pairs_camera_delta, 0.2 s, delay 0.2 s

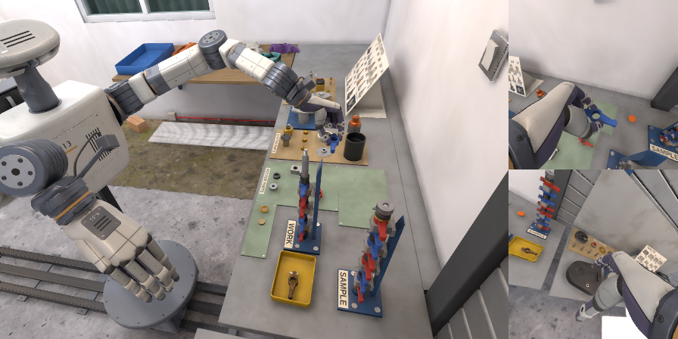R -183 158 491, 9 74 67, 87 27 -41, 96, tips 15 -12 123, 21 106 124, 4 106 125, -13 107 122, -28 104 102. L 224 -87 828, 30 92 24, -89 36 -28, 13, tips 15 -26 124, 16 -63 126, 7 -45 62, -10 -43 56, -22 -42 51. Camera 833, -9 -74 -67

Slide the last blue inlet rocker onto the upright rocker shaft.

R: position x=+0 y=+0 z=+0 | L: position x=-49 y=-23 z=-79 rotation rx=-0.2 ry=-0.7 rz=-0.7 grip=-13 thumb thumb_x=+3 thumb_y=-20 thumb_z=-6 index index_x=+3 index_y=+18 index_z=-7 middle middle_x=+0 middle_y=+0 middle_z=+0 ring ring_x=+0 ring_y=+0 ring_z=+0 little little_x=+0 little_y=+0 little_z=+0
